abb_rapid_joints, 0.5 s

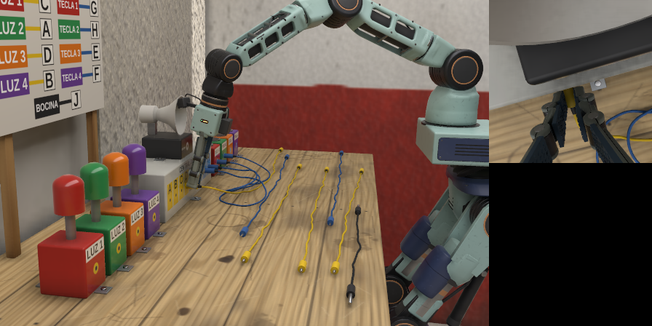R joints -14 60 24 64 -36 51 51, 670 282 865, 25 -1 -97, -8 -100 -1, 12. Torso joints 349. Base. Camera 370 1594 1205, 13 -97 -22, -99 -14 1
MoveAbsJ [-14.1,59.6,24.4,64.2,-36.3,50.7,50.7], vmax, fine, tool0;
g_MoveTo 12.4;
Set_torso [349.2];
Set_base [0.0,0.0,0.0];

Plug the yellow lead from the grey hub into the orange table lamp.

MoveAbsJ [-14.0,59.4,24.3,64.5,-36.3,50.5,50.8], vmax, fine, tool0;
g_MoveTo 29.6;
Set_base [-0.1,0.1,0.0];
